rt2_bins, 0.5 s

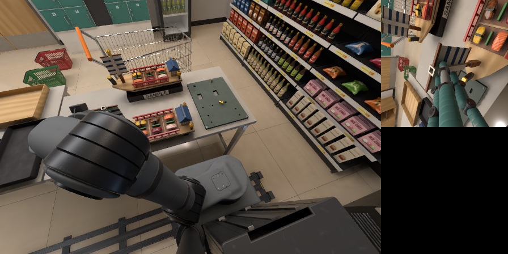R 454 392 255, 78 -1 -62, -33 -86 -39, 21. Base. Camera 5 148 727, 50 -16 -85, -30 -95 0

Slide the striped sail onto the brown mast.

0 128 128 97 128 128 128 254 128 128 128
